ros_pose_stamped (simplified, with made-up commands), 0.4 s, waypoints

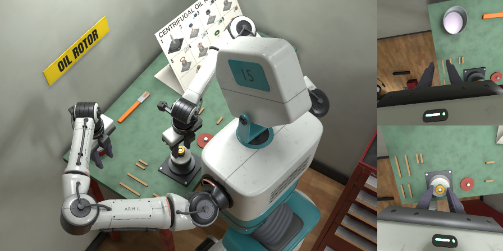R 307 74 968, 13 -1 -99, -5 -100 0, 43. L 440 291 1005, 0 0 -100, 21 -98 0, 39. Base. Camera -324 577 2276, 43 -37 -82, -69 -72 -4
right_pose: {position: {x: 0.3069, y: 0.0742, z: 0.9680}, orientation: {x: 0.997, y: -0.024, z: 0.067, w: 0.003}}
right_gripper: {position: 0.0434}
left_pose: {position: {x: 0.4402, y: 0.2908, z: 1.0052}, orientation: {x: -0.995, y: -0.104, z: -0.001, w: 0.001}}
left_gripper: {position: 0.0389}
base: {forward: 0.0000, left: 0.0000, turn_left: 0.000}

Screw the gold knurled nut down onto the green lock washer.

right_pose: {position: {x: 0.3085, y: 0.0741, z: 0.9680}, orientation: {x: 1.000, y: -0.025, z: 0.004, w: -0.001}}
left_pose: {position: {x: 0.4403, y: 0.2908, z: 1.0052}, orientation: {x: -0.995, y: -0.104, z: -0.001, w: 0.001}}
